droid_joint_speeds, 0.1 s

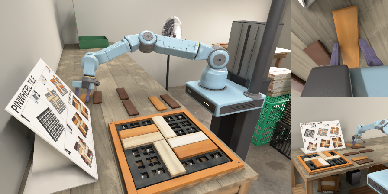R joints 26 75 49 49 -50 64 -82, 796 -57 875, 25 30 -92, 91 -40 12, 45. Torso joints 538. Base. Camera 777 847 1304, -29 -85 -44, -95 32 0

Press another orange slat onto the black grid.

[0.00, -0.08, 0.00, 0.00, 0.02, 0.08, -0.02, 0.50, 0.001, 0.000, 0.000, 0.00]
